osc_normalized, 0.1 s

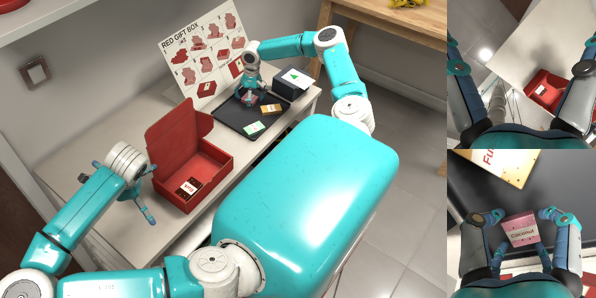R 509 -456 899, 0 2 -100, 84 54 1, 74, tips 0 -43 123, 43 0 123, 0 44 123, -44 0 123. L 385 238 1123, 37 1 -93, 93 1 37, 126, tips 0 105 99, 104 0 100, 0 -104 100, -104 0 100. Base. Camera -148 447 1901, 43 -48 -76, -76 -65 -2

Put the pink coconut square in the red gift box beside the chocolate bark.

[0.000, 0.000, 0.000, 0.000, 0.000, 0.000, -0.03, 0.000, 0.018, 0.000, -0.018, 0.000, 0.000, 0.000, -0.015, 0.000, 0.015, 0.000, 0.000, 0.000, 0.000, 0.000, 0.000, 0.000, 0.000, -1.00, 0.000, 0.000, 0.000, 0.000, 0.000, 0.000, 0.000, 0.000, 0.000, 0.000, 0.000, 0.000, 0.000, 0.000, 0.000]
